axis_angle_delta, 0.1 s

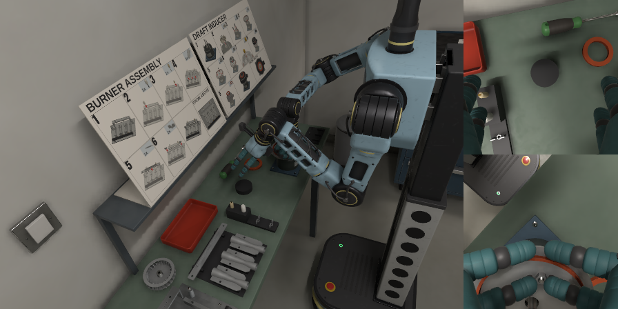R 351 18 85, -5 6 -100, 70 71 1, 6, tips 19 -11 109, 19 11 109, -19 10 108, -19 -11 109. L 447 186 185, 48 -12 -87, -25 -97 0, 112, tips 19 66 131, 19 -66 131, -19 -66 131, -19 66 132. Base. Camera 49 920 876, 42 -66 -62, -89 -44 -13

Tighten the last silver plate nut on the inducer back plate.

right position: -0.4 -0.5 0.0; rotation: 0.00 0.03 1.00 22.0; gripper: 0.7; thumb: 0.0 0.0 0.0; index: 0.0 0.1 0.1; middle: 0.0 0.1 0.1; ring: 0.0 -0.1 0.1
left position: 0.0 0.0 0.0; thumb: 0.0 0.0 0.0; index: 0.0 0.0 0.0; middle: 0.0 0.0 0.0; ring: 0.0 0.0 0.0
